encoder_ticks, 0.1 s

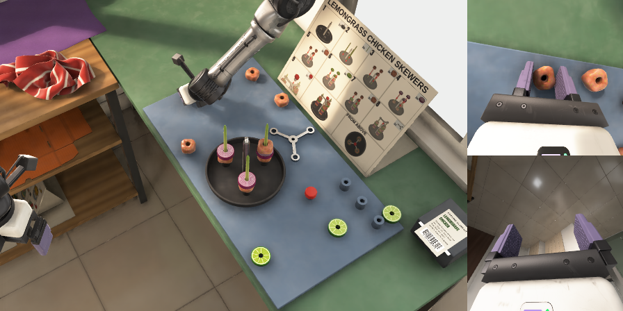R joints 75 5 -89 63 -103 83 -122, 598 19 396, 0 0 -100, 0 100 0, 94. L joints -25 37 -52 89 53 -52 64, -58 180 37, -49 -41 -77, -64 77 0, 39. Torso joints 635. Base. Camera 917 436 1219, -54 -7 -84, -13 99 0
2902,2110,1034,2767,876,2990,664,94,1765,2464,1451,3063,2652,1459,2778,39,635,0,0,2048

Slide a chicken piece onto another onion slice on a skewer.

2903,2110,1034,2766,876,2990,664,94,1750,2507,1463,3150,2642,1430,2822,31,635,0,0,2048
